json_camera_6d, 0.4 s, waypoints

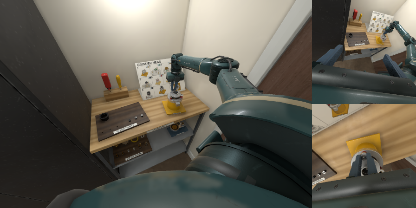R 129 -113 763, 0 74 67, 98 -14 15, 15. L -308 -19 -1, 12 -8 99, 98 -16 -14, 110. Base. Head -38 42. Camera 573, 0 -74 -67
{"right": {"position": [0.129, -0.113, 0.763], "rotation": [-0.202, -0.653, 0.730, 0.979, -0.138, 0.147], "gripper": 0.015}, "left": {"position": [-0.308, -0.019, -0.001], "rotation": [-0.165, -0.985, -0.059, 0.978, -0.156, -0.136], "gripper": 0.110}, "base": [0.000, 0.000, 0.000], "head": [-0.669, 0.732]}

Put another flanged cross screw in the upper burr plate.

{"right": {"position": [0.128, -0.113, 0.763], "rotation": [-0.202, -0.653, 0.730, 0.979, -0.138, 0.147], "gripper": 0.030}, "left": {"position": [-0.308, -0.019, -0.001], "rotation": [-0.165, -0.985, -0.059, 0.978, -0.156, -0.136], "gripper": 0.110}, "base": [0.000, 0.000, 0.001], "head": [-0.669, 0.732]}
